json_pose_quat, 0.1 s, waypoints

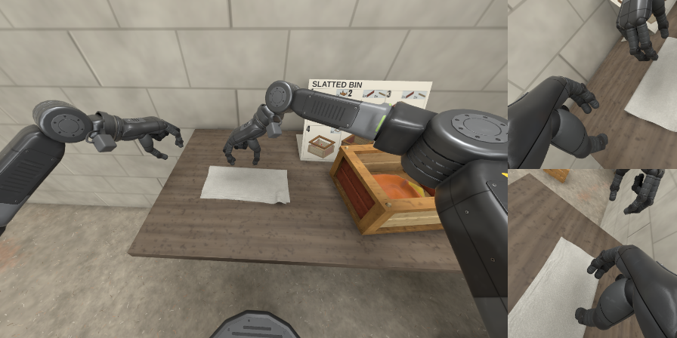R 558 60 111, 0 0 -100, 7 100 0, 55, tips 15 12 124, 24 82 125, 7 82 125, -10 40 66, -21 39 60. L 555 278 152, 24 -18 -96, -76 58 -30, 40, tips 15 -19 124, 24 -74 125, 7 -74 125, -10 -41 66, -21 -39 59. Base. Head 3 35. Camera 163 6 468, 71 4 -70, 5 -100 -1
{"right": {"position": [0.558, 0.060, 0.111], "rotation": [0.002, 0.034, 0.999, -0.002], "gripper": 0.055, "thumb": [0.015, 0.012, 0.124], "index": [0.024, 0.082, 0.125], "middle": [0.007, 0.082, 0.125], "ring": [-0.010, 0.040, 0.066], "little": [-0.021, 0.039, 0.060]}, "left": {"position": [0.555, 0.278, 0.152], "rotation": [0.068, -0.441, 0.885, -0.133], "gripper": 0.040, "thumb": [0.015, -0.019, 0.124], "index": [0.024, -0.074, 0.125], "middle": [0.007, -0.074, 0.125], "ring": [-0.010, -0.041, 0.066], "little": [-0.021, -0.039, 0.059]}, "base": [0.000, 0.000, 0.000], "head": [0.050, 0.618]}

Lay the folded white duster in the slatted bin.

{"right": {"position": [0.557, 0.061, 0.092], "rotation": [0.003, 0.035, 0.999, -0.002]}, "left": {"position": [0.556, 0.278, 0.151], "rotation": [0.072, -0.443, 0.883, -0.138], "gripper": 0.039, "ring": [-0.010, -0.040, 0.066]}, "head": [0.052, 0.617]}
